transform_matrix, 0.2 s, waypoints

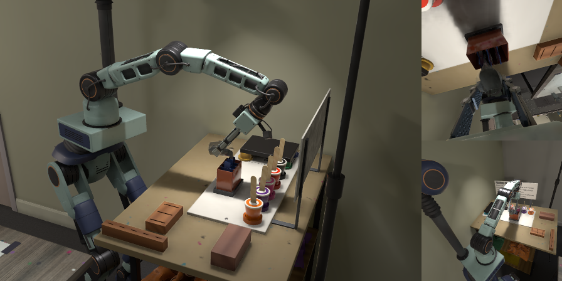R 520 124 157, -58 -17 -79, 29 -96 0, 49. Base. Camera 1317 -922 775, -57 71 -41, 77 64 2
matrix: 0.759 0.288 -0.585 0.520 0.231 -0.958 -0.172 0.124 -0.609 -0.004 -0.793 0.157; gripper: 0.049
base: 0.000 0.000 0.000

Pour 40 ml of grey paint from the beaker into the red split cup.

matrix: 0.748 0.288 -0.598 0.521 0.225 -0.958 -0.179 0.124 -0.624 -0.001 -0.782 0.157; gripper: 0.038
